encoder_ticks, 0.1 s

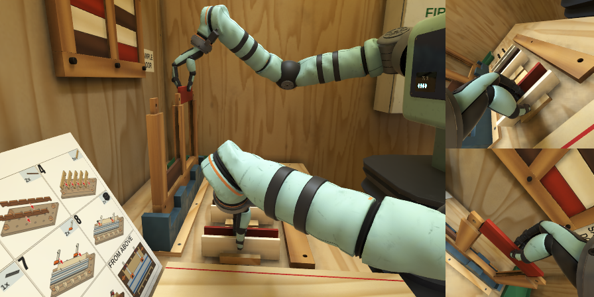R joints 70 38 -23 74 81 -113 64, 633 -222 331, -5 2 -100, 100 2 -5, 4, tips 12 31 105, 18 47 105, 3 47 104. L joints 37 28 -32 84 99 -91 -30, 462 98 45, 0 0 -100, 1 100 0, 15, tips 13 -25 104, 18 -53 105, 3 -53 105. Torso joints 316. Base. Camera 451 593 353, 9 -97 -24, -100 -9 -1
2839,2481,1788,2895,2966,758,2773,4,12,31,105,18,47,105,3,47,104,2468,2365,1689,2999,3169,1010,1709,15,13,-25,104,18,-53,105,3,-53,105,316,0,0,2048

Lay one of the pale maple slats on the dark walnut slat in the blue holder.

2821,2479,1787,2901,2954,778,2767,0,12,41,102,18,43,103,4,42,102,2468,2365,1689,2999,3169,1010,1709,15,13,-25,104,18,-53,105,3,-53,105,316,0,0,2048
